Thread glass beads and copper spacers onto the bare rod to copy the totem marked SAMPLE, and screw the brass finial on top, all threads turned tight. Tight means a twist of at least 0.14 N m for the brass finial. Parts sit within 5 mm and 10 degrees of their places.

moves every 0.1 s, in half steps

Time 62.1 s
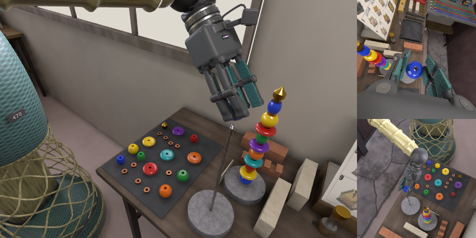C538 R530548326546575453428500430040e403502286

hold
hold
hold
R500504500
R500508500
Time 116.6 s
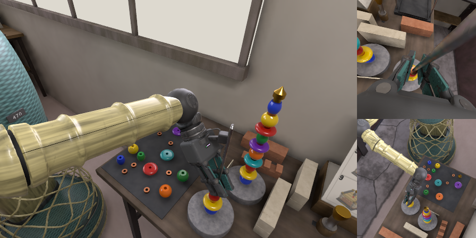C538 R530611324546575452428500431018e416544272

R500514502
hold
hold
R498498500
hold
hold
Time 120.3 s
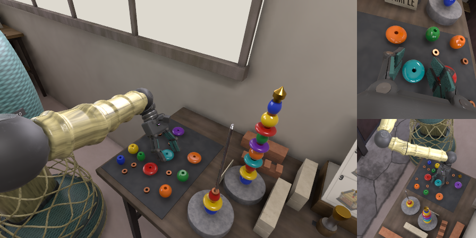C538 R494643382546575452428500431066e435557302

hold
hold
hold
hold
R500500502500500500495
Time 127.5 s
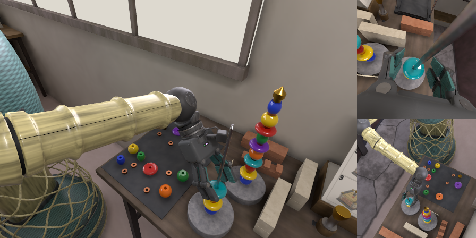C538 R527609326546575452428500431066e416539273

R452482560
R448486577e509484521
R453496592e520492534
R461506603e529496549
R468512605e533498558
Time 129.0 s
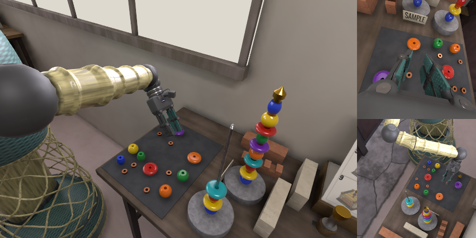C538 R498627398546575452428500431030e436543317

R477540536
R487522515
R495508505
hold
hold
R503514495
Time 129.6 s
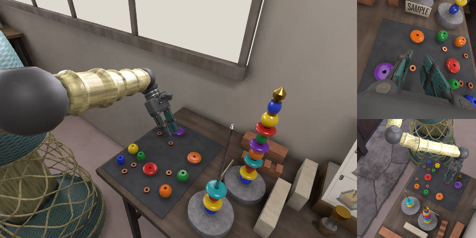C538 R496631401546575452428500431030e438546321

R508530492
R510542490
R507542492e505530497
R505534495
R503524495
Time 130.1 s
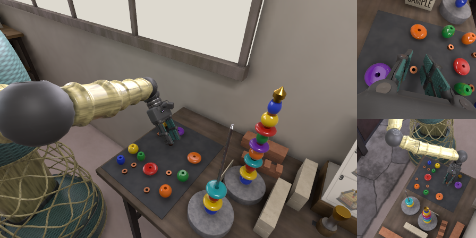C538 R497641399546575452428500431030e439552321

R502512498
hold
hold
R500500500500500500484
hold
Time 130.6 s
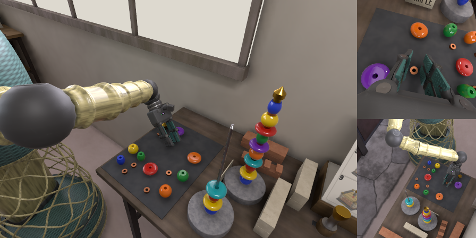C538 R498642399546575452428500431025e440553321

hold
hold
hold
R498500500500500500492
hold
hold
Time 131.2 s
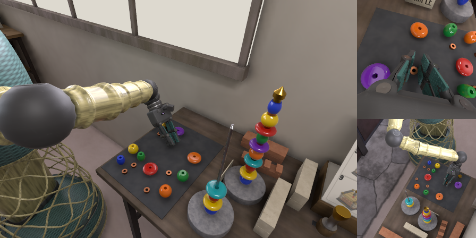C538 R498643399546575452428500431019e440553321

hold
R502480500
R502456498
R503428493
R504410489e485454479
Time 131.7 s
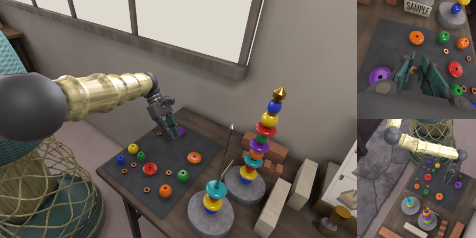C538 R498631398546575453428500430019e438547319

R508400482
R513400475
R515400468
R516402464
R519406457e473456461
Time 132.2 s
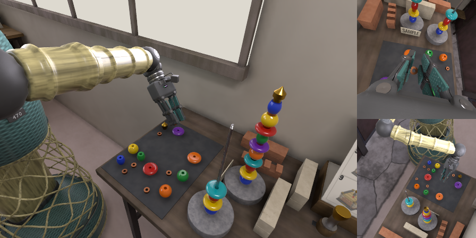C538 R502605390546575453428500430019e432532311

R520408452e472462459
R523410448
R525412445
R526416441
R525420437
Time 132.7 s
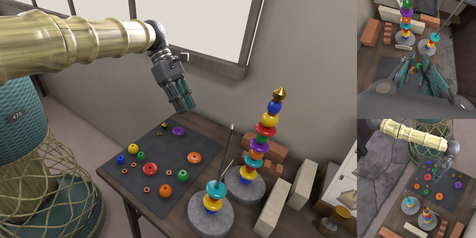C538 R507584377546575453428500431019e423522300

R528422434e470476459
R530426432e471482461
R533430427e471482463
R533432425
R532436423
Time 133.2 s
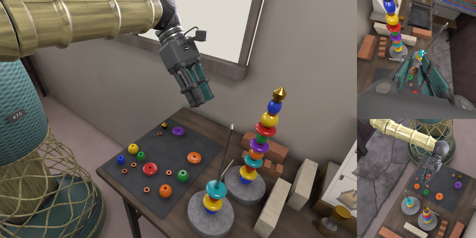C538 R516562356545575453428500431019e416516290

R534442421
R537448416
R538456414
R538466412
R536476414e487512468
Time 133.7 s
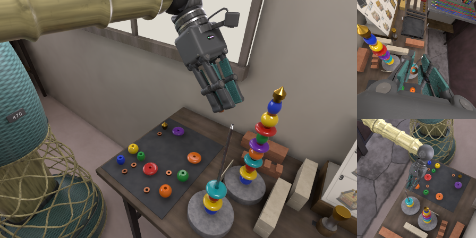C538 R526550332545575453428500431019e409514282

R530488432
R520498452
R511500477
R503500495
hold
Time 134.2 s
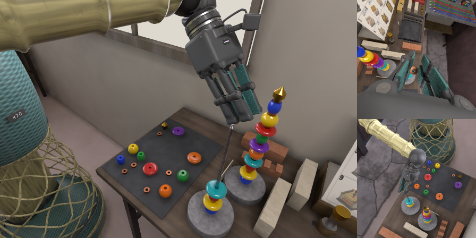C538 R530549324546575452428500431019e408516278

hold
R500504500
R498508500
R498512502
R500514502
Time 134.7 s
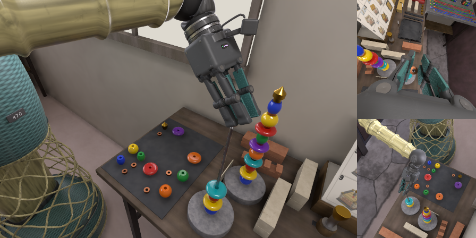C538 R529552324546575452428500431019e408517278

R500516500
R500516500
R500520500
R500528500
R498546500
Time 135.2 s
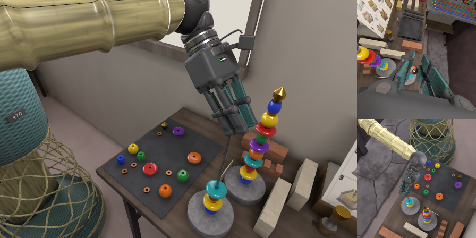C538 R530558324546575452428500431019e409519277

R498566500
R500586500e511540485
R500600500e515548484
R500604500e513548487
R498602502e514546489
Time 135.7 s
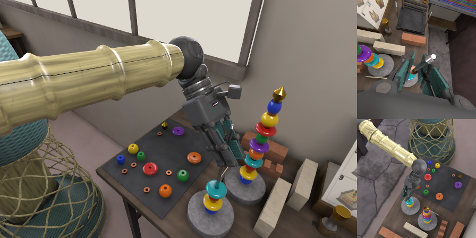C538 R530583323546575452428500431019e412529274

R498598502e514546491
R500594502
R498580500
R498558500
R498536500
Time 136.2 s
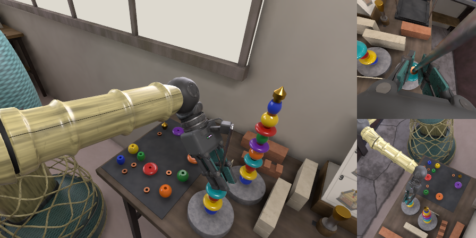C538 R530604323546575452428500431019e415539272

R500524502500500500511
R500512500
R498504500
hold
hold
hold
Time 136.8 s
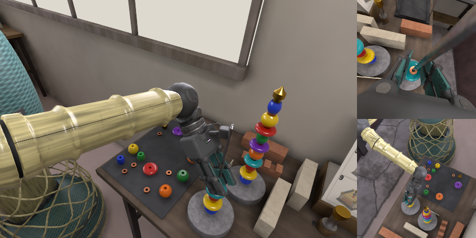C538 R529606323546575452428500431030e415540272

R485492518
R466490532500500500522e496494499
R444496543e492494493
R428512545e489494488
R419530541e491498488
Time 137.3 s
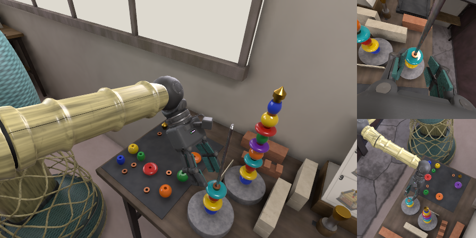C538 R521605330546575452428500431052e414539271

R418546535500500502500e493508485
R420558528e495516487
R424566525e500522490
R430570528e508528498
R443570527e510530500
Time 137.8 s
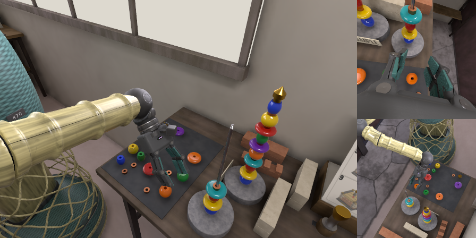C538 R498621340546575453428500430052e413543268

R460564521e513530505
R474548514e511524506
R488524509
hold
hold
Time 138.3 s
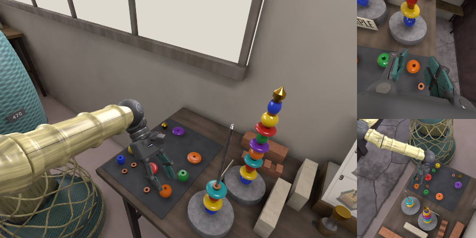C538 R492631344546575452428500430052e416548269

hold
R505514495
R512530489
R512540489
R510538492
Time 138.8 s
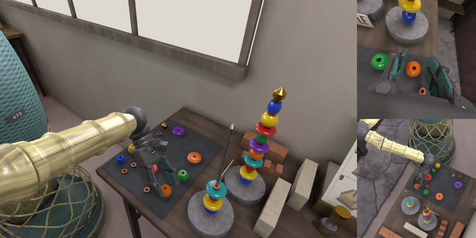C538 R494638341546575452428500431052e416551269

R507530494
R503524495
R502514498
Re499510496
hold
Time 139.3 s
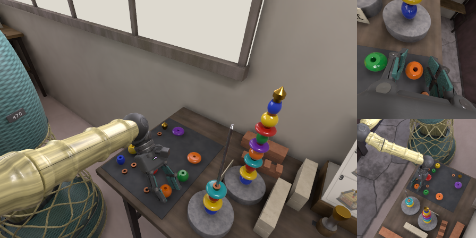C538 R495642341546575453428500431052e417554269

R500498500500500500484
hold
hold
hold
hold
R500500500500500500494
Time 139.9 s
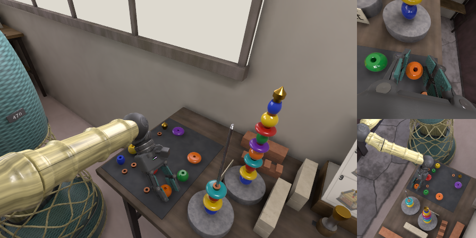C538 R495642340546575453428500431040e417554269

hold
hold
R500480500
R500458500
R500430502
R502412500e482454492
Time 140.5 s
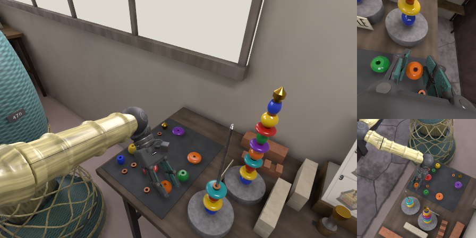C538 R495634340546575453428500430040e415549269

R506398499e480450492
R507396496e478446495
R511394495e479446498
R513394495e480450500
R517396494e480450502
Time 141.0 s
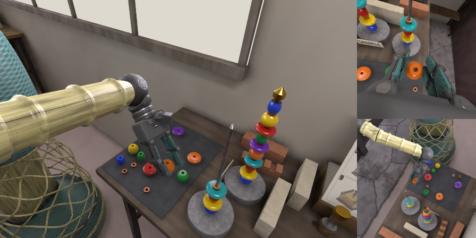C538 R497606339546575453428500431040e410535267

R519396492e480452502
R520398489e482456504
R524398489e483458506
R530402487e486460509
R534400486e489462513
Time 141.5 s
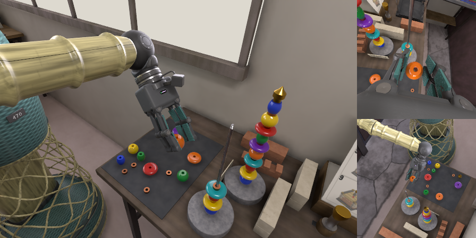C538 R503579336545576453428500431040e405523268

R537404484e491466514
R543406480e493470516
R550412477e500474518
R557418473e505478523
R567436469e512488526
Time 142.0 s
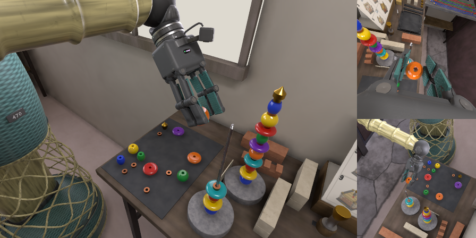C538 R516554330545576453428500431040e404516273

R572454466e518496527
R563478470e519504520
R547498479
R525506490
hold
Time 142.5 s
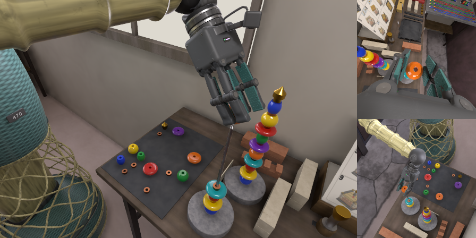C538 R530549323545576453428500431040e408516278

hold
R498500500
hold
R498504500
R498506502
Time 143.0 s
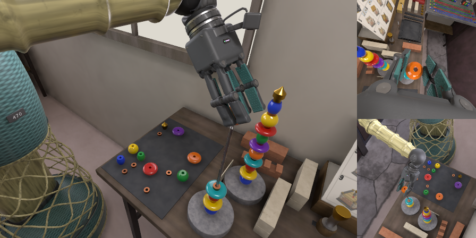C538 R530549323546575453428500431040e408517278

R498512502
R500516502
R500518500
R500518500
R498526500
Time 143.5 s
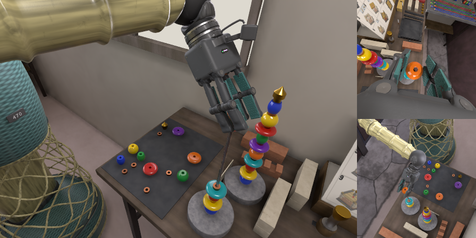C538 R530554323546575453428500430040e409518277

R498540500
R500566500
R500590502e513542485
R498606500e515550482
R498610500e513550485
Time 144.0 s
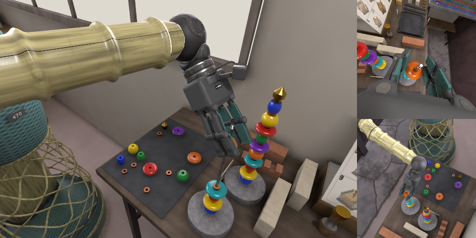C538 R530573323546575452428500431040e411527274

R498608502e514548489
R498606502e514548491
R498592502e513542493
R498572502
R498546500
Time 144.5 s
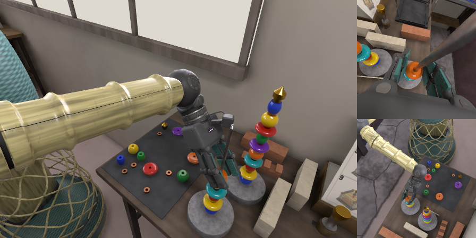C538 R530599323546575452428500431040e415538272

R498528502500500500512
R498514502
hold
R500498500
hold
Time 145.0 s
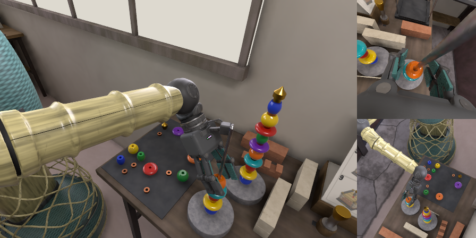C538 R529603324546575452428500431052e415540272

hold
hold
R484494518
R463488535500500500478
R439490546e491486496
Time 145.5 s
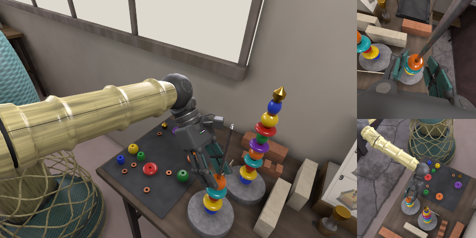C538 R524602328546575452428500431038e415538272

R421498548e487490489
R409516541e486494485
R404530530e483498477
R403542524e485506477
R404550521e487510478
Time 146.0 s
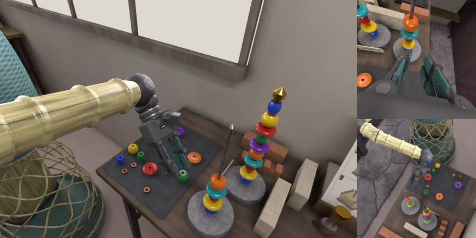C538 R502607337547575453428500430030e411537267

R408556520e492516481
R413562521e500524490
R421570524e507528494
R432574525e515534503
R452566523
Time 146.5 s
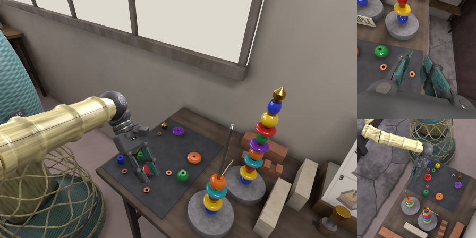C538 R479626344546575453428500430030e411543265

R471550517
R486528509
hold
hold
hold
R505514495
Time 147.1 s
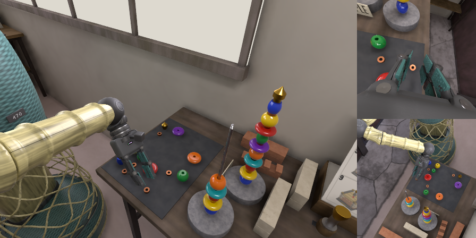C538 R476631346546575452428500431030e413547267

R510530490
R510542490e505530497
R508542492
R505534495
R503524497
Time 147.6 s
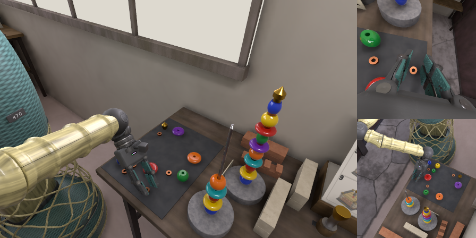C538 R479641343545575452428500431030e415552266

R502514500
hold
hold
R498498500500500500484
hold
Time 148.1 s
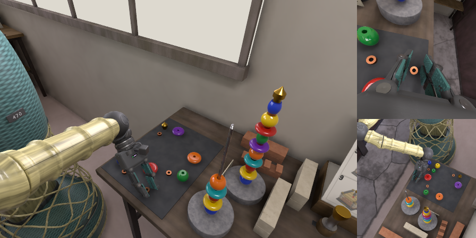C538 R479643343546575452428500431030e415553266

hold
hold
hold
R500500500500500500494
hold
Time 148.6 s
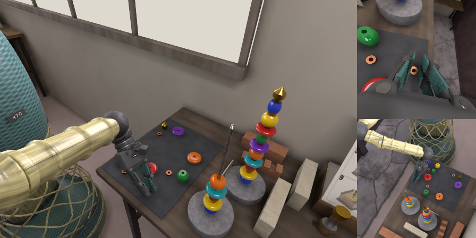C538 R479643343546575452428500431018e415553266

hold
R502478500
R502454500
R504426499e484462493
R508408498e479454490
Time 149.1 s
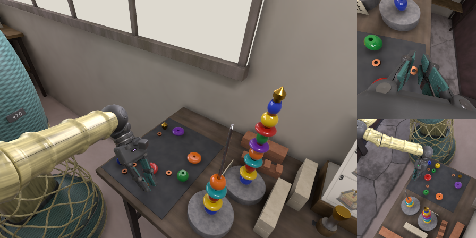C538 R479634343546575452428500431018e413548265

R515396495e475446491
R521394493e476444495
R525394492e477444497
R528394490e477448499
R534396486e477452499
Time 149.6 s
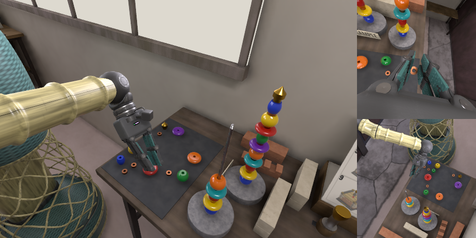C538 R485606341545575453428500431018e406534264

R538398485e480456502
R544400486e483458506
R548402485e485460507
R551404482e490464510
R553406480e492468512
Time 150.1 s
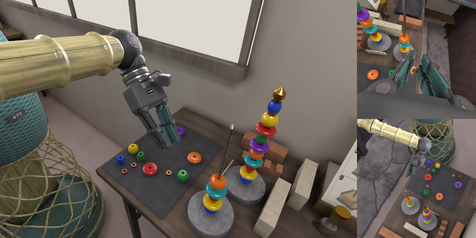C538 R497579336545576453428500431018e402523266

R559412479e497474515
R563414478
R568418475
R572424474
R580438472
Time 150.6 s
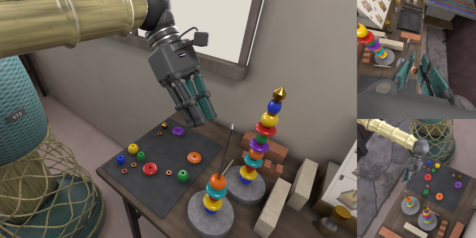C538 R514556330545576453428500431018e403516272

R582452472e523500530
R570474474e524510523
R551492480
R526502490
hold
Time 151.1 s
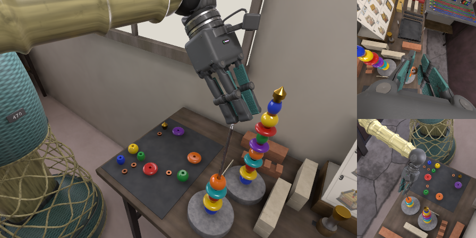C538 R530549323545576453428500431018e409517278

hold
hold
R500500500
hold
R500502500
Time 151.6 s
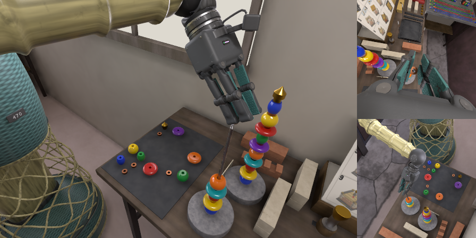C538 R530550323546575453428500431018e408517278

R500506502
R502510502
R502512502
R500514500
R498516500
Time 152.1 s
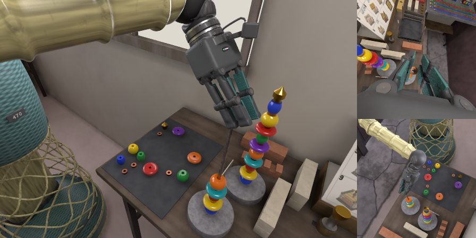C538 R530552324546575452428500431018e409518278

R500520500
R500524500
R500538500
R500558500
R500580500
